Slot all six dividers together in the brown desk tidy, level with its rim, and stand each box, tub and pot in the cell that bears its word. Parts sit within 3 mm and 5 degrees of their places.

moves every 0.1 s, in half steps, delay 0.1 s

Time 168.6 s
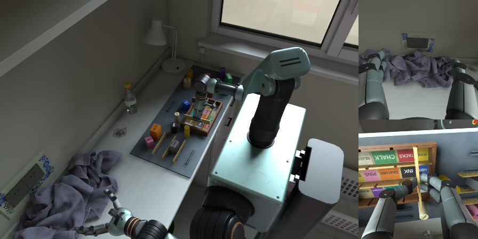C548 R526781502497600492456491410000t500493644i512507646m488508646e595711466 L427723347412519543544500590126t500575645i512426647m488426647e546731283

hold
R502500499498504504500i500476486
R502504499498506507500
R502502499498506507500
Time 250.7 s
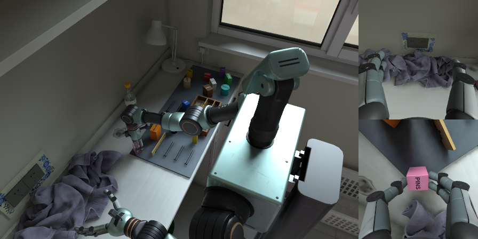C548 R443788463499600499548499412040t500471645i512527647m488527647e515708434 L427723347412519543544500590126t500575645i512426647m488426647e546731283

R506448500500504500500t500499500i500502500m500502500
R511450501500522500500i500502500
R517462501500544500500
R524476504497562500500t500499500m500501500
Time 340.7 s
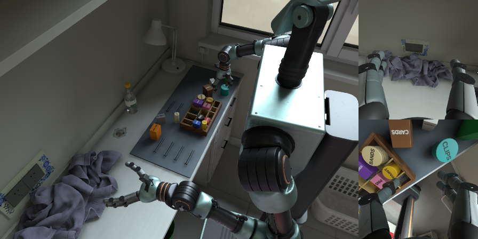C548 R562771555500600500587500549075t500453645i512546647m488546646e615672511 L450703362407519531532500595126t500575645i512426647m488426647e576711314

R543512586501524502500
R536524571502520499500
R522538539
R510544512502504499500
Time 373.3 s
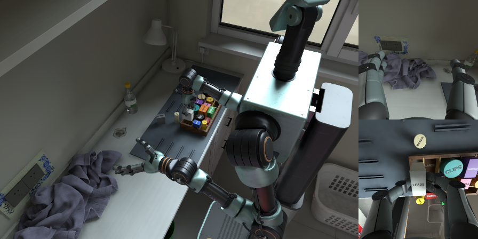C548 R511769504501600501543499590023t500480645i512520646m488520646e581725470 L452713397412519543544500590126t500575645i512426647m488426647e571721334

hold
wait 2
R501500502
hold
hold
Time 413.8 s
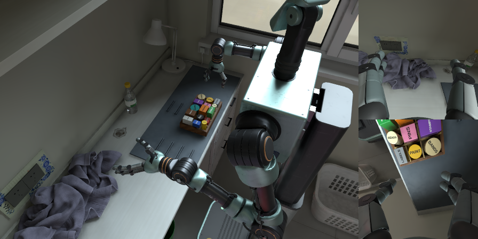C548 R551760556500600500422500562090t500446645i512553647m488553647e622695521 L452713397412519543544500590126t500575645i512426647m488426647e571721333

R502494509500502500500
hold
hold
hold
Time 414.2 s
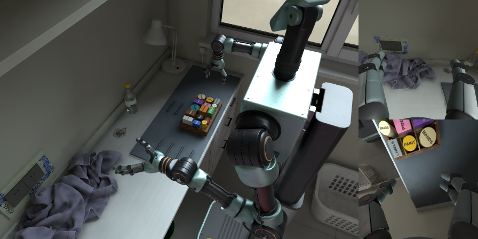C548 R552759560500600500423500564090t500446645i512553647m488553647e621694523 L452713397412519543544500590126t500575645i512426647m488426647e571721334

hold
R502498496
R500498494
hold
hold
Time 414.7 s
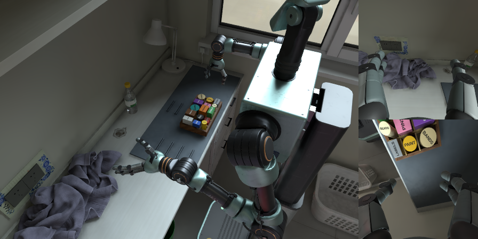C548 R551759560500600500423500564090t500446645i512553647m488553647e621694523 L452713397412519543544500590126t500575645i512426647m488426647e571721334

hold
hold
hold
hold
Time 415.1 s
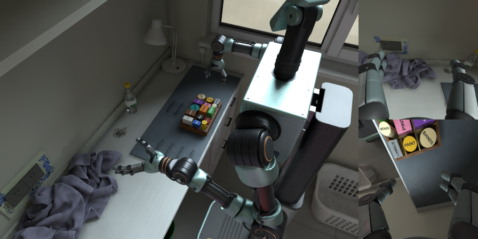C548 R551759560500600500423500564090t500446645i512553647m488553647e621694523 L452713397412519543544500590126t500575645i512426647m488426647e571721334

hold
hold
hold
hold
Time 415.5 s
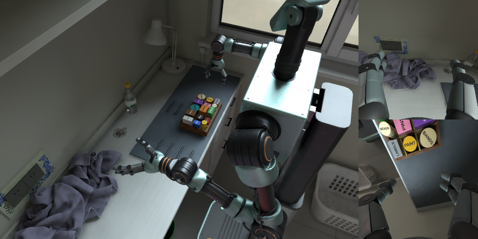C548 R551759560500600500423500564090t500446645i512553647m488553647e621694523 L452713397412519543544500590126t500575645i512426647m488426647e571721334

done
